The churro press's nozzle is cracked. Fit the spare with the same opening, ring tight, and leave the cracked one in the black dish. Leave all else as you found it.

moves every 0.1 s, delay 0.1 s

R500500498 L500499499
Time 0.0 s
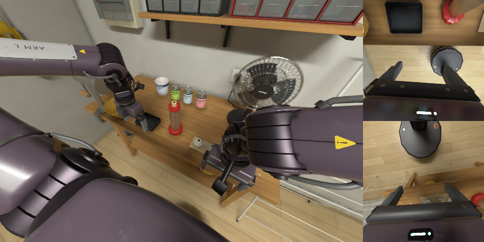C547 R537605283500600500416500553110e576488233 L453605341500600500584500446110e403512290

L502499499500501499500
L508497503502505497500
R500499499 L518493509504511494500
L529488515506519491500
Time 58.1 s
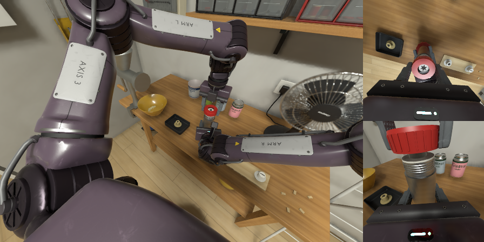C547 R538617357515526595599500485051e584540269 L537592349500600500588500453058e468509322

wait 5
L501500499
hold
hold
hold
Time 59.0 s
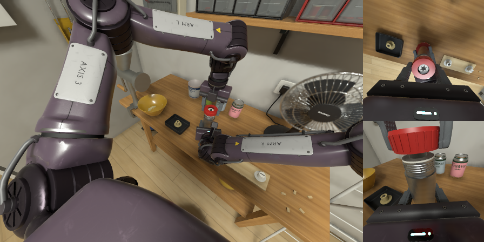C547 R538617357515526595599500485051e584540269 L537593350500600500588500453058e468509322

L500503498
L500506498
L500508498
L500508498
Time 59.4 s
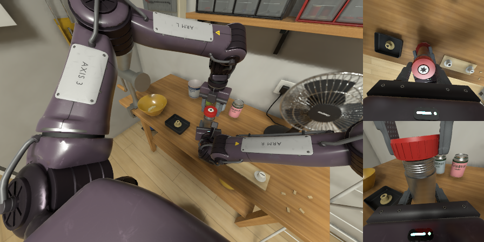C547 R538617357515526595599500485051e584540269 L537595349500600500588500453058e468510322

L500505498
L500502499
hold
hold
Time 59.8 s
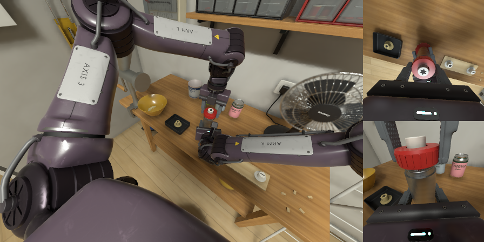C547 R538617357515526595599500485051e584540269 L537597349500600500588500453058e468511323

hold
L500501499500521500500e504495496
L500501499500543500500
L500501498501551500500
L500501499500551500500e504498498
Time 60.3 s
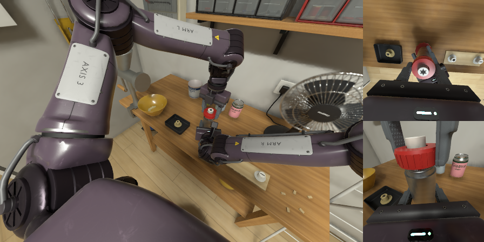C547 R539617357515526595599500485051e584540269 L537597350500600500569500427058e469509322

L500501499500551500500e504502501
L500501499500551500500
L500501498500551500500e503503502
L500501498500551500500
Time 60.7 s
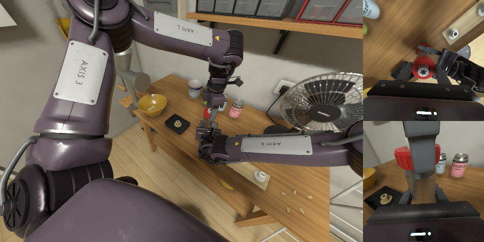C547 R538617357515526595599500485051e584540269 L537597350500600500497500400058e469507321

L500501499500551500500e503503502
L500501498500551500500
L500501498500551500500e503502501
L500501498500551500500e503504502
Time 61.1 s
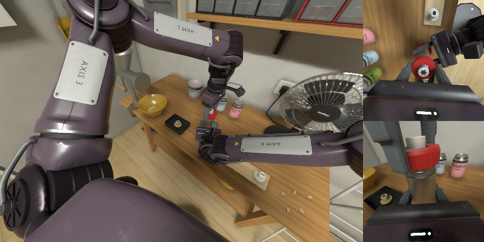C547 R538618357515526595599500485051e584540269 L537597350500600500428500431058e469508321

L500501498500551500500e503503501
L500501498500551500500e503504502
L500501498500551500500
L500501498500551500500e504501501
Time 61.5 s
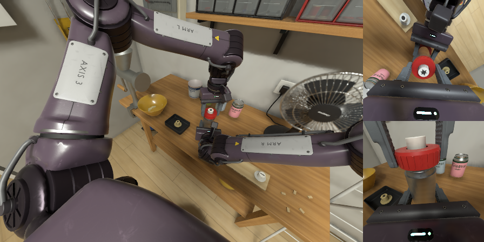C547 R538617357515526596599500485051e584540269 L537597350500600500400500502058e468508321

L500501498500551500500e504502502
L500501498500551500500e503503502
L500501498500551500500e503504502
L500501499500551500500e503502501
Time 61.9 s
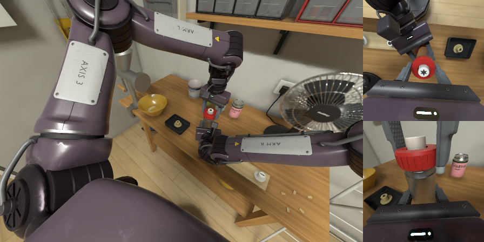C547 R538618357515526596599500485051e584540269 L537597350500600500431500572058e469508321

L500501499500551500500e503503502
L500501499500550500500
L499501499500550500500e503502501
L500501499501551500500e502503502
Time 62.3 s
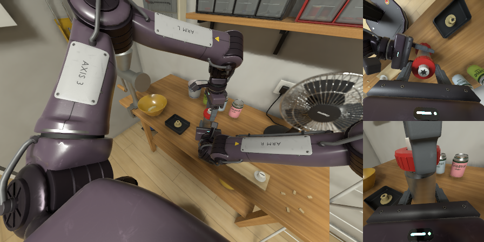C547 R538618357515526595599500485051e584540269 L537598350500600500502500600058e469508321

L499501499500551500500e502503501
L500501499500551500500e503501500
L500501499500550500500e503502501
L500501499500547500510
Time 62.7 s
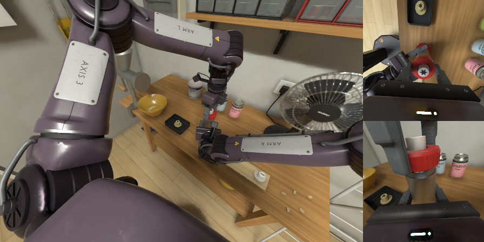C547 R538617357515526595599500485051e584540269 L537597350500600500572500569058e469508321

L500501499500529500500
L500501499501510500500
hold
hold
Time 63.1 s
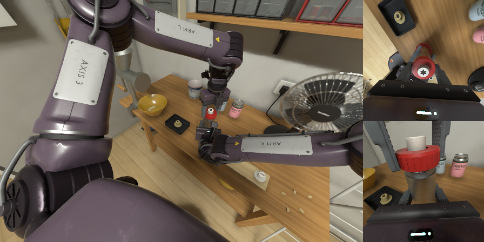C547 R538617357515526595599500485051e584540269 L537598350500600500595500530058e469507320

hold
L500498498
hold
hold
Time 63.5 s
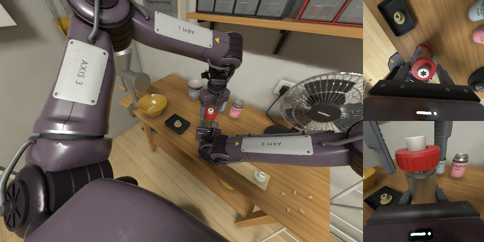C547 R538617357515526595599500485051e584540269 L537598350500600500595500531068e469507320

hold
L500499498500477500500
L500499498500454500500
L500500498500447500500
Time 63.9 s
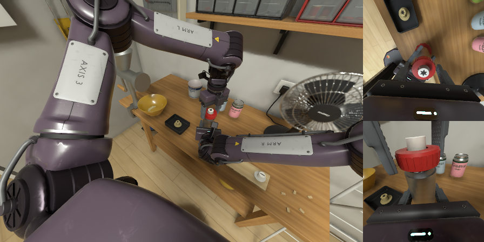C547 R538617357515526595599500485051e584540269 L537598349500600500585500553068e468508321

L501499499500447500500
L500499499500447500500
L500500498500447500500e502504502
L500499498500447500500
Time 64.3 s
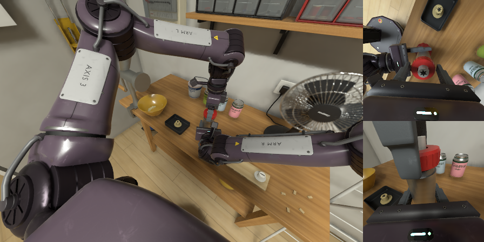C547 R538617356515526595599500485051e584540269 L537598349500600500519500598068e468513325

L500498498501447500500e503500500
L500499499501447500500
L501499498500447500500e504500499
L500500498500447500500e504499498
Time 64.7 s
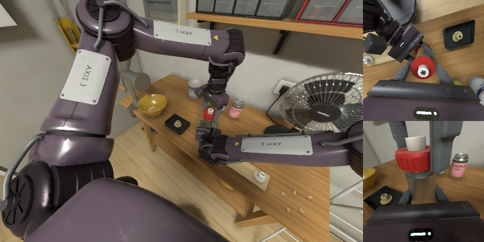C547 R538617357515526595599500485051e584540269 L537598350500600500441500581068e467514325

L500499498500447500500e504499499
L500499498500447500500e503501501
L500499499501447500500e503501500
L500499499500446500500e503502501
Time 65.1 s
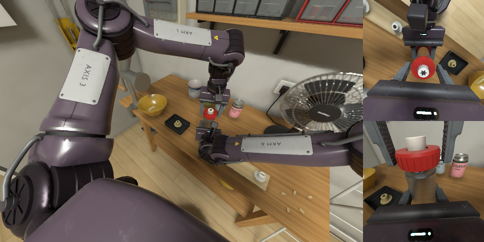C547 R538617357515526595599500485051e584540269 L537598349500600500401500512068e468513324

L500499498500447500500e504501500
L500499498500447500500e503502501
L500499498500447500500e504501500
L500499499500447500500e504501500
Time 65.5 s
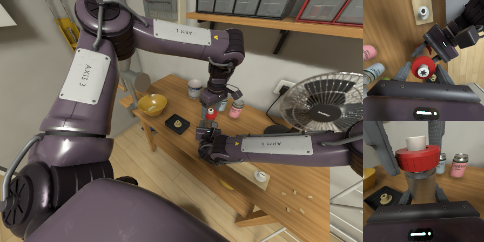C547 R538617357515526595599500485051e584540269 L537597349500600500423500436068e467513325

L501499498501447500500e504501500
L501499498500446500500e504499499
L500499498500450500500e504500500
L500499498500470500500
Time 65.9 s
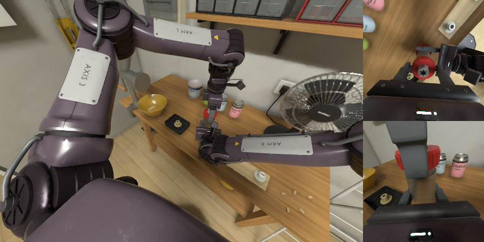C547 R538617357515526595599500485051e584540269 L537597350500600500495500400068e468512324

L500500498500490500500
hold
L500499499500500500479
hold
